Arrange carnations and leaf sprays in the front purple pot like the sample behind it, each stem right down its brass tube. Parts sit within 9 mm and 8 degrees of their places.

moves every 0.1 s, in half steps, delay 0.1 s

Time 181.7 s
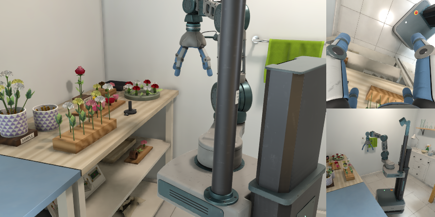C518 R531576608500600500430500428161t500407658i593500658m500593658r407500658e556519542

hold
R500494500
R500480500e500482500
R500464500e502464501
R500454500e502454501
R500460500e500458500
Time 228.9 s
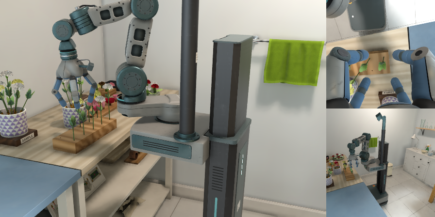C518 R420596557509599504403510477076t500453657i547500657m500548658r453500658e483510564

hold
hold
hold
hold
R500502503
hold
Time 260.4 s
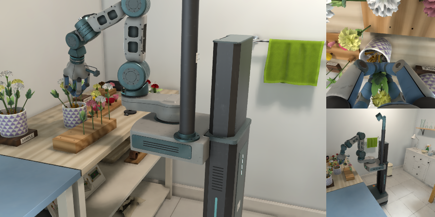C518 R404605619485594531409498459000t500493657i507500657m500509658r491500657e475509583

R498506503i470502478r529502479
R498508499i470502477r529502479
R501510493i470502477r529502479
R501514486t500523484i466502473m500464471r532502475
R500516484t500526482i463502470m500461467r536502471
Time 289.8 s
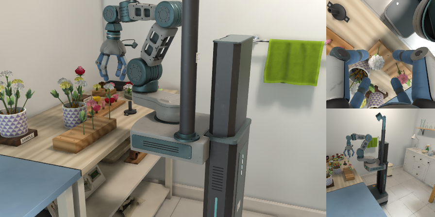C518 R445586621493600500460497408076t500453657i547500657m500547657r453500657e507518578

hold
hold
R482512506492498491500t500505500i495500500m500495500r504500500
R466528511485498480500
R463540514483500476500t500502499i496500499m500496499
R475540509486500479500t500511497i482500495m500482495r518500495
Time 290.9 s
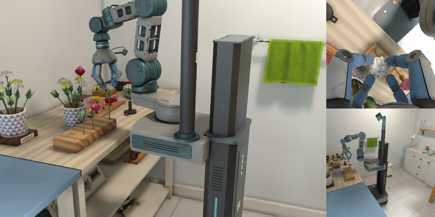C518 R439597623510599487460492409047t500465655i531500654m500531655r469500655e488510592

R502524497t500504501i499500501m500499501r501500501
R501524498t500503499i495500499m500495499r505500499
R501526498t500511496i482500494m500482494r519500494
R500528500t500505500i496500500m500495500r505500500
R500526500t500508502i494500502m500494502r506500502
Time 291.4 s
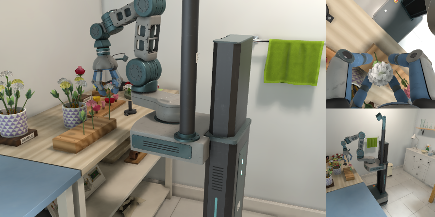C518 R439604622510599487460492409048t500465656i533500656m500532656r468500656e487510594

R500526500t500506502i502500503m500501503r499500503
R500526500t500507500i493500501m500493501r507500501
R499526502t500511500i489500500m500488500r512500500
R498524503t500505500i488500500
R498514503t500505500i495500500m500495500r505500500
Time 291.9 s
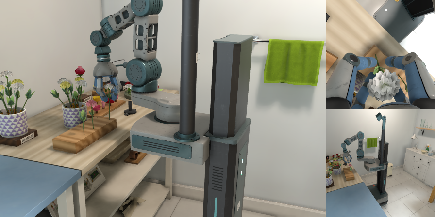C518 R439612622510599487460492409023t500479658i522500657m500521658r479500658e483509597

Rt500503499i496500498m500496498r504500498
Rt500510496i488500494m500488494r512500494
R500500500t500504500i496500500m500496500r504500500
Rt500502501i499500502m500499502
Rt500501502i501500503m500500503r500500503
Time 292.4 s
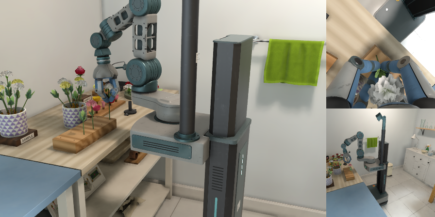C518 R439613622510599487460492409007t500486656i513500656m500513656r488500656e483509597

Rt500504501i497500501m500497501r503500501
Rt500505500i496500500m500495500r504500500
Rt500506500i495500500m500494500r506500500
Rt500506499i494500499m500494499r506500499
Ri493500499r506500499
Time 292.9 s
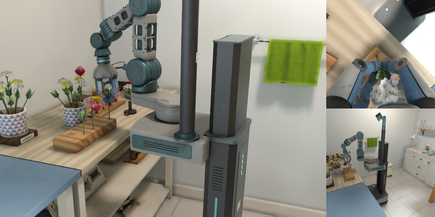C518 R439613622510599487460492409003t500489659i512500659m500511659r488500659e483509597

Rt500514492i480500489m500479488r520500488
Rt500523484i468500476m500465474r533500475
Rt500530477i459500463m500456461r542500462
Rt500528479r541500464
R500488500m500456461
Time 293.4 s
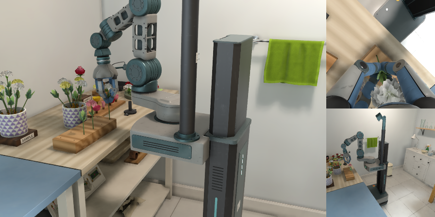C518 R439613622510599488460492409000t500494657i508500658m500509659r493500657e483509597

R500468500m500457461
R500448500502502501500t500526480
R501434498503504502500
R501434498507512508500
R501444498511522511500
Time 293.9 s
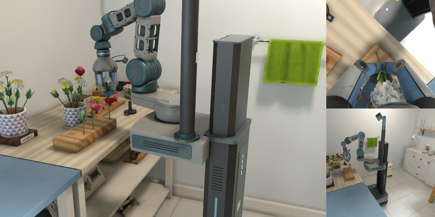C518 R439603622508599489459493409000t500494656i508500658m500509659r493500657e488510593

R504452498512528514500
R502456497510532516500e541520445
R501458498510532516500t500526481i460501463r539501465
R500460497510532516500
R500462497508534516500
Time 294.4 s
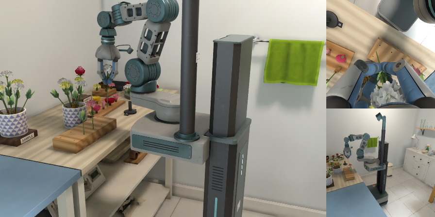C518 R439589622492600500436495423000t500494656i508500658m500509659r493500657e502516578

R501462498506534518500
R498462499505534517500i460501463m500456460r539501465
R498462499502532517500i460501463r539501465
R498464499502532517500i460501464r539501466
R497464500502534517500t500525482i460501464r539501466
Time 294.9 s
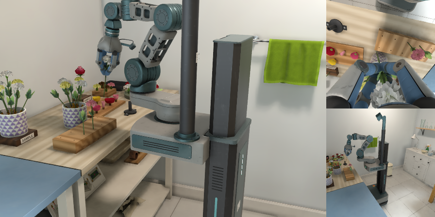C518 R438580622479597509419488443000t500494656i508500657m500509659r493500657e507521571

R494462498499534517500i459502464r539502466
R494464498496532518500i459502464r539502466
R494464501496534518500i459502464r539502466
R493464499496534518500i459502464r539502466
R491464498495534516500i459502463m501456459r539502466
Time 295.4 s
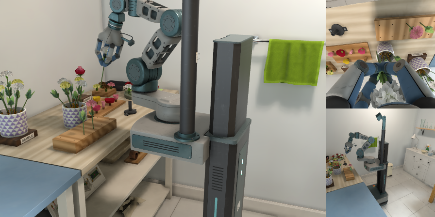C518 R437570622468593517408474471000t500494656i508500657m500509659r493500657e513526569

R492464501492532517500i459502463r539502466
R489464501492532517500i459502463r539502466
R486462502492534517500i459502463m501456459r539502466
R482464501490534515500i459502463m501456459r539502466
R478466503489532514500i459502463m501456459r539502466
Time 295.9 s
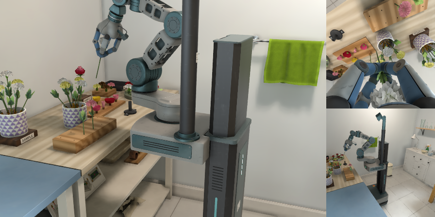C518 R434559622460589523410458505000t500494656i508500657m500509658r493500657e516526571

R472470506487532513500i459502463r539502466
R467474507486534512500i459502463r539502466
R463482509486534512500i459502463m501455458r539502466
R457492512484532510500i459502463m501455458r539503466
R456504514484532508500t500525483i459502463m501455458r539503466
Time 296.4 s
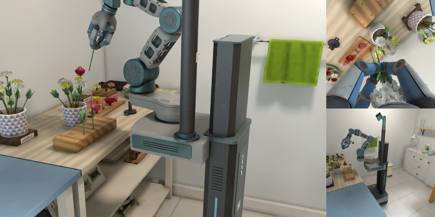C518 R426553623457587524419451534000t500494656i508500657m500509658r493500657e511522573

R456514514482532506500i459503463m501455458r539503466
R457522512481532505500i459503463m501455458r539503466
R458528515480530502500i459503463m501455458r539503466
R459534516478530498500i459503463m501455458r539503467
R460538515478530495500i459503463m501455458r539503467
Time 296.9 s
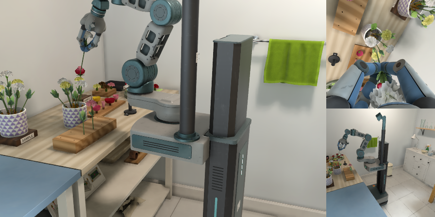C518 R414558627461590520437458566000t500493657i508500657m500509658r493500657e499514581

R463540514478528493500i459503463m501455458r539503467
R463544514476526491500t500525483i459503463m501455458r539503467
R463548514476524489500i459503463m501455458r539503467
R464552517475522483500i459503463r539503467
R468554515476520481500i459503463r539503467
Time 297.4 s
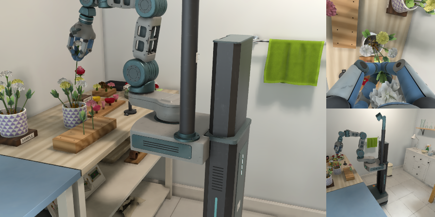C518 R405568630472595510452477585000t500493657i508500657m500509658r493500657e487510590

R472554516478518480500i459503463m501455457r539503467
R481542511482512484500t500524483i459503463m501455457r539503467
R491522505491504493500i459503463m501455457r539503467
Ri459503462m501455457r539503467
Ri459503462m501455457r539503467
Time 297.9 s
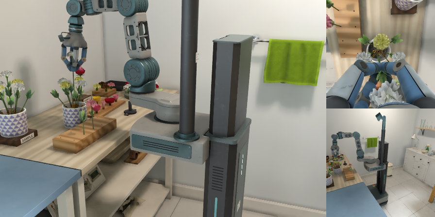C518 R399580633487599496462499592000t500493657i508500657m500509658r493500657e470510602

Ri459503462m501455457r539503467
R499502502i459503462m501455457r538503467
R496516512i459503462m501455457r538503467
R493532522i459503462m501455457r538503467
R493540522i459503462m501455457r538503467
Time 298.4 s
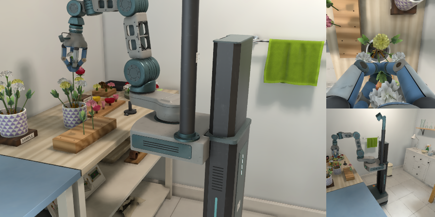C518 R399581634487599496461499592000t500493657i508500657m500509658r493500657e470510602

R494538513i459503462m501455456r538503467
R498528506i459503462m501455456r538503467
R499518502i459503462m501455456r538503467
R500512500i459503462m501455456r538503467
R500508500i459503462m501455456r538503467
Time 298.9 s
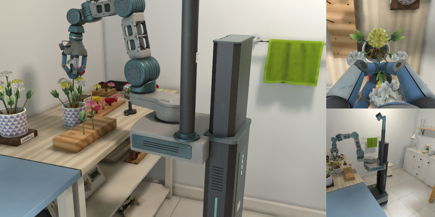C518 R398589637487599496461499592000t500493657i508500657m500509658r493500657e467511605

R500508500t501524484i459503462m501455456r538503467
R502508501i459503462m501455456r538503467
R502508501i459503462m501455456r538503467
R500506500i459503462m501455456r538503467
R497506488i459503462m501455456r538503467
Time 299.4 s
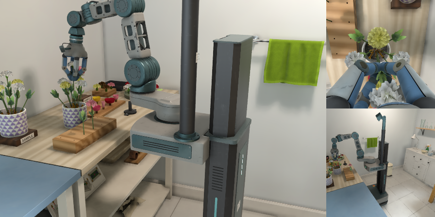C518 R398592637487599496461499592000t500493657i508500657m500509658r493500657e467511605

R497508478i459503462m501455456r538503468
R498510480i459503462m501455456r538503468
R499514492i459503462m501455456r538503468
R498520499i459503462m501455456r538503468
R500522500i459503462m501455456r538503468
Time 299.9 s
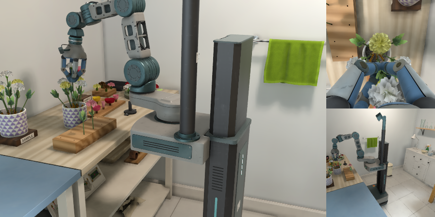C518 R397593635486599496461498592000t500493657i508500657m500508658r493500657e467510603

R500518497t501524484i459503462m501455456r538503468
Rt501524484i459503462m501455456r538503468
Ri459503462m501455456r538503468
Ri459503462m501455456r538504468
Ri459503462m501455456r538504468
R500516500i459503462m501455456r538504468
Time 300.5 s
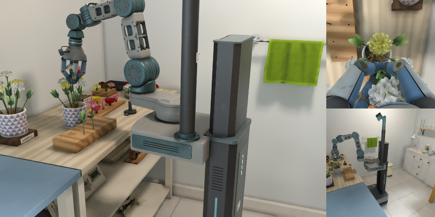C518 R397594634486599497461498592000t500493657i508500657m500508658r493500657e467510603

R500526500i458503461m501455456r538504468
R501532498t501523484i458503461m501455456r538504468
R500534497t501523484i458503461m501455456r538504468
R500532497t501523484i458503461m501455456r538504468
R500528500t501523484i458503461m501455456r538504468
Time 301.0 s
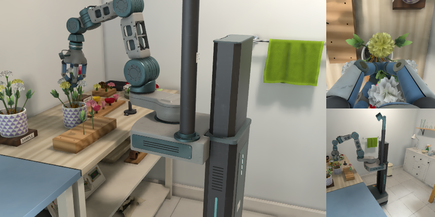C518 R397599634486599496461498592000t500493657i508500657m500508658r493500657e465511604

R500522500t501523484i458503461m501455456r538504468
Rt501523484i458503461m501455456r538504468
Rt500528479i460500464m500458463r540500464
hold
hold
R501514498t500515491i477500485m500476484r523500485
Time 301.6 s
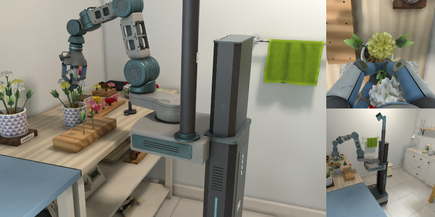C518 R397600635486599497461498592000t500493656i509500657m500509658r493500657e465511604

R501510498t500499500i499500500m500499500r499500500
R500508500t500497500i502500500m500502500r497500500
R500504500t500499500i500500499m500500499r499500500
R500500500t500498500i502500499m500501499r498500500
R500492500t500499500i500500499m500500499r499500500
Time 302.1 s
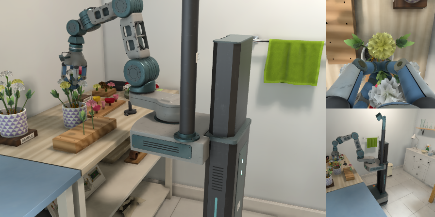C518 R397600634487599496461499592002t500491657i511500658m500512658r490500658e465511604

R498478499t500486500i513500499m500513499r486500499
R498464496t500492500i506500500m500507499r493500500
R498454496t500484500i515500500m500515499r484500500
R498450499t500494500i506500500m500505500r494500500
R500448503t500484500i516500500m500515500r484500500
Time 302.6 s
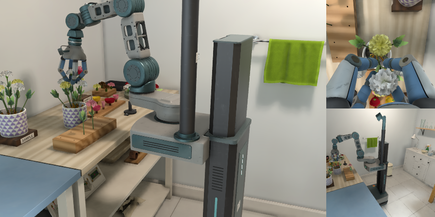C518 R397592634486599496461498592029t500476657i523500657m500524657r477500658e467510603

R503448502t500483500i518500500m500518500r482500500
R503444502502496504500i518500500
R504438498503490510500i510500500
R511440486506482515500i503500500m500503500
R518446471508474519500t500494501i505500500m500506500r494500500
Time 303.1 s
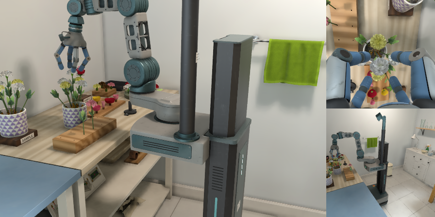C518 R398577634482598497457495590065t500458657i543500658m500542657r458500658e471510602

R524462453509470520500i504500500
R529478444511468519500t500496500
R530494440513468516500
R531506438514466511500
R531514438515466507500
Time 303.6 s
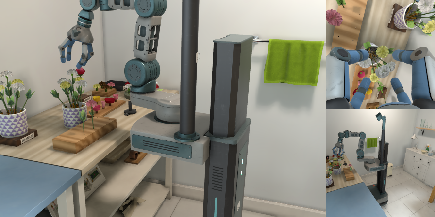C518 R404570621466594500436477574076t500453657i547500658m500547657r453500658e488510591

R530516440516466505500
R529518441517466501500
R529522441517466495500
R526524441517468491500
R525524443517468488500
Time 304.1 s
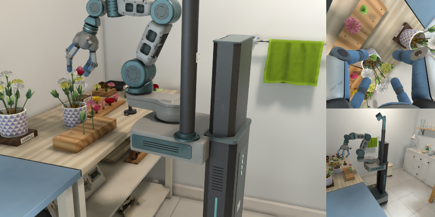C518 R412575605464593504418467546076t500453657i547500658m500547657r453500658e503516581

R523526445517468485500
R525528446515470481500
R524528447512472479500
R522528446511472476500
R521530448510472475500
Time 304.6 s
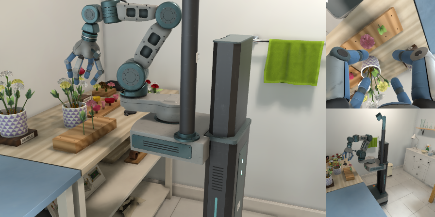C518 R419582591477597508404476517076t500453657i547500658m500547657r453500658e506519578

R519532446508474471500
R519534446505478468500
R518536448502480468500
R516538451499482469500
R512538456497486472500
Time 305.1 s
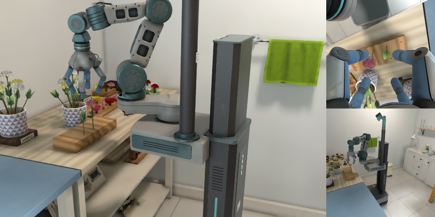C518 R425591577502599511400502495076t500453657i547500658m500547657r453500658e495514576

R505524474498494483500
R502508491499498494500
hold
hold
hold
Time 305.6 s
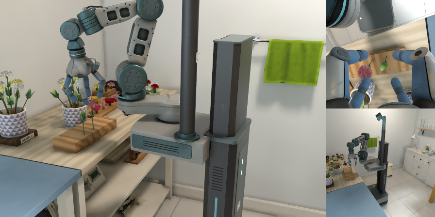C518 R426596572512599510401513490076t500453657i547500658m500547657r453500658e487511574

R491518508t500512500i488500500m500488500r511500500
R480536515t500504500i494500499m500494499r506500499
R472548519498500499500t500512497i480500495m500481495r520500495
R472552519t500505500i495500500m500495500r505500500
R479548517t500503501
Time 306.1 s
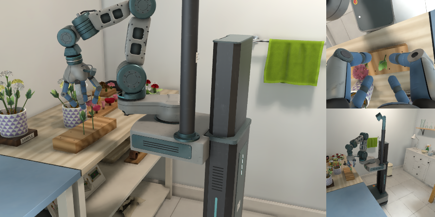C518 R421605576513599509401514490050t500464656i532500655m500533655r468500655e478509573

R487540510t500502500i497500500m500497500r503500500
R495532503t500513495i480500492m500480492r521500492
R499528502t500500501i502500501m500501501r498500501
R502528501t500496502
R500528500t500494503i508500504m500509504r492500504
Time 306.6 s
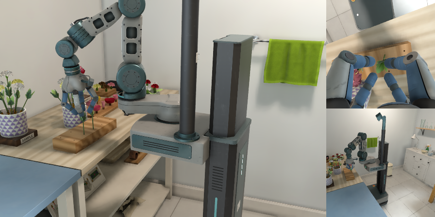C518 R419614577512599509401513490044t500467657i530500656m500530656r470500656e471509573

R500526500t500503499i495500499m500496499r505500499
R500526500t500505500i496500500m500496500r504500500
R500526500i496500500r504500500
R500526500t500508501i492500501m500493501r508500501
R500526500t500511500i489500501m500490501r510500501
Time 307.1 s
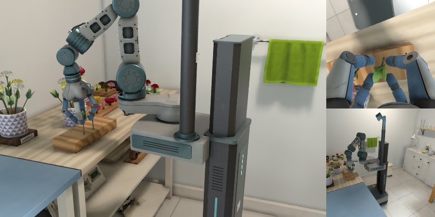C518 R419621577512599509401513490037t500472658i527500657m500528657r473500657e465509573

R502526501t500512500i490500500m500489500r510500500
R502516501t500505498i493500497m500493497r507500497
Rt500513494i481500490m500481490r520500490
Rt500504498i494500497m500494497r506500497
Rt500509496i487500494m500487494r513500494
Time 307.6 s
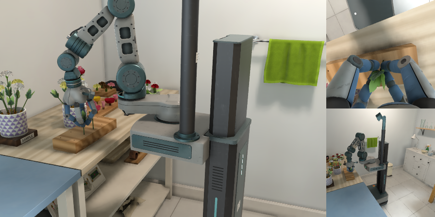C518 R419624577512599509401513490006t500487654i511500653m500512653r490500653e463509572

Rt500499503i508500504m500504504r492500504
Rm500503504
R500500500t500493503m500502503
Rm500498502
Rm500496501
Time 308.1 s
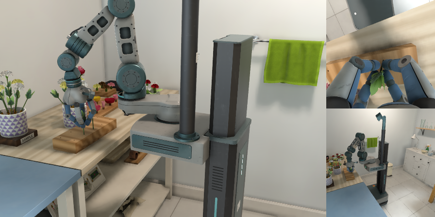C518 R419625577512599509401513490012t500483657i518500657m500514657r482500657e463509572

Rm500495500
Rm500494499
Rm500494499
Rt500509496i487500494m500487493r513500494
Rt500518490i473500484m500475482r527500484
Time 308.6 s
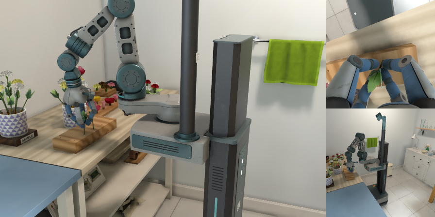C518 R419625577512599509401513490004t500484656i516500656m500506657r484500656e463509572

Rt500524485i465500474m500467471r535500474
Rt500520487i469500476r532500476
hold
Ri470500478
Rm500467473
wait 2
R500478500
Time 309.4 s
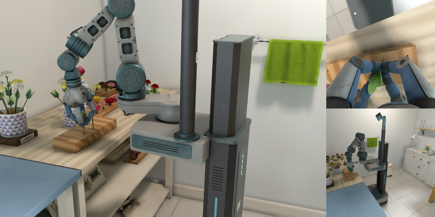C518 R419625577512599509401513490000t500489654i511500654m500506655r489500654e463509572

R500456500
R502432501500500503500
R500418503501500508500
R499404512502500520500
R498398522503498528500i475500481
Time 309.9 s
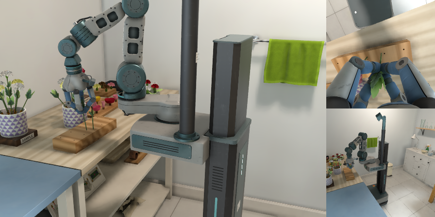C518 R419606578504599510401505490000t500489654i507500652m500505655r491500653e481510574

R497396533502496532500r526500480
R493400541501496531500
R492404549501496531500i476500482
R494408556501496531500
R498410564502494530500
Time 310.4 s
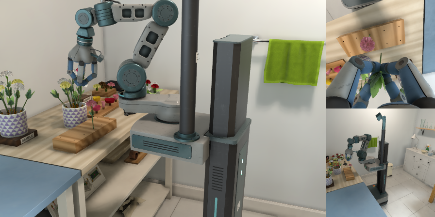C518 R417583587478597510403479487000t500489654i507500652m500505655r491500653e501517578

R498416570502494527500
R499424578501494524500
R503430587500492523500
R511440596499492520500
R519454599498492516500
